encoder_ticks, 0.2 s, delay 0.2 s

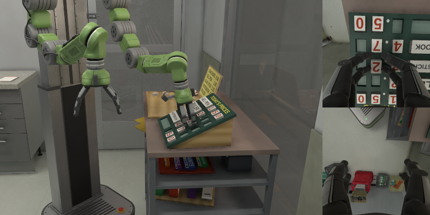R joints 4 -16 75 53 120 148 62, 494 -230 210, 0 0 -100, 61 80 0, 126, tips 18 -74 147, 18 74 147, -18 74 147, -18 -74 147. L joints -11 20 16 64 131 116 112, 601 146 96, 13 16 -98, -78 63 0, 22, tips 18 19 147, 18 -19 147, -18 -19 147, -18 20 147. Torso joints 847. Base. Camera 1356 -819 565, -65 69 -32, 73 69 1
2098,1868,2907,2653,3409,3734,2759,126,18,-74,147,18,74,147,-18,74,147,-18,-74,147,1928,2278,2234,2778,3538,3371,3317,22,18,19,147,18,-19,147,-18,-19,147,-18,20,147,847,0,0,2048

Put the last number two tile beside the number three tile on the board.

2098,1867,2907,2653,3409,3735,2759,126,18,-74,147,18,74,147,-18,74,147,-18,-74,147,1930,2277,2234,2779,3538,3371,3316,22,18,19,147,18,-19,147,-18,-13,145,-18,12,144,847,0,0,2048
